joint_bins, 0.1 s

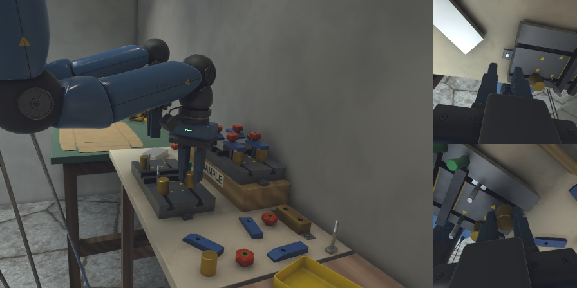R joints -19 -2 106 0 -104 -24, 402 -103 788, -1 -1 -100, 68 -73 0, 25. L joints -9 -5 115 2 -110 9, 389 157 821, -1 -4 -100, -1 -100 4, 23. Torso joints 671. Base. Camera 141 -702 1046, 45 85 -27, 89 -45 8

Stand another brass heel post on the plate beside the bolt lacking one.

126 130 124 128 131 130 0 143 129 126 126 128 112 63 128 128 128 128
